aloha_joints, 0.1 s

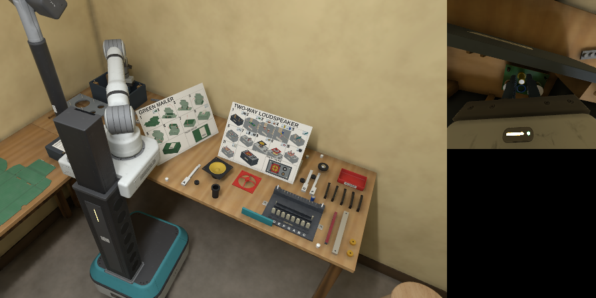R joints -36 67 64 0 49 23, 616 403 850, -1 0 -100, 23 -97 0, 21. Torso joints 599. Base. Camera -787 -756 2012, 69 24 -68, 37 -93 5
[-0.627, 1.177, 1.111, 0.000, 0.860, 0.400, 0.19, 0.599, 0.000, 0.000, 0.000]

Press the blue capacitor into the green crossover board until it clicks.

[-0.627, 1.152, 1.119, 0.000, 0.877, 0.400, 0.19, 0.599, 0.000, 0.000, 0.000]
